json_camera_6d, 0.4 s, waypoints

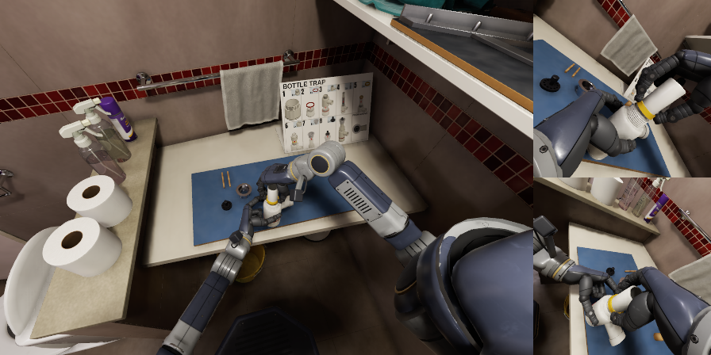R 15 58 658, -6 64 77, -90 -37 24, 32, tips 14 18 125, 24 64 126, 6 66 125, -10 43 56, -22 42 51. L 18 97 714, 87 -29 40, 48 69 -54, 51, tips 15 -9 125, 23 -75 125, 6 -76 124, -10 -43 56, -22 -42 51. Base. Head -14 52. Camera 1519, 0 -61 -79
{"right": {"position": [0.015, 0.058, 0.658], "rotation": [-0.438, 0.675, -0.594, -0.897, -0.369, 0.242], "gripper": 0.032, "thumb": [0.014, 0.018, 0.125], "index": [0.024, 0.064, 0.126], "middle": [0.006, 0.066, 0.125], "ring": [-0.010, 0.043, 0.056], "little": [-0.022, 0.042, 0.051]}, "left": {"position": [0.018, 0.097, 0.714], "rotation": [0.121, -0.661, -0.740, 0.481, 0.692, -0.539], "gripper": 0.051, "thumb": [0.015, -0.009, 0.125], "index": [0.023, -0.075, 0.125], "middle": [0.006, -0.076, 0.124], "ring": [-0.010, -0.043, 0.056], "little": [-0.022, -0.042, 0.051]}, "base": [0.000, 0.000, 0.000], "head": [-0.246, 0.908]}

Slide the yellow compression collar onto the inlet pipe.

{"right": {"position": [0.015, 0.060, 0.661], "rotation": [-0.438, 0.676, -0.593, -0.897, -0.368, 0.243], "gripper": 0.017, "thumb": [0.017, 0.031, 0.122], "index": [0.023, 0.056, 0.124], "middle": [0.006, 0.062, 0.124], "ring": [-0.011, 0.042, 0.057], "little": [-0.022, 0.042, 0.051]}, "left": {"position": [0.018, 0.097, 0.714], "rotation": [0.121, -0.662, -0.740, 0.481, 0.691, -0.540], "gripper": 0.037, "thumb": [0.018, -0.048, 0.116], "index": [0.022, -0.056, 0.121], "middle": [0.005, -0.057, 0.118], "ring": [-0.010, -0.043, 0.055], "little": [-0.022, -0.042, 0.051]}, "base": [0.000, 0.000, 0.000], "head": [-0.243, 0.908]}
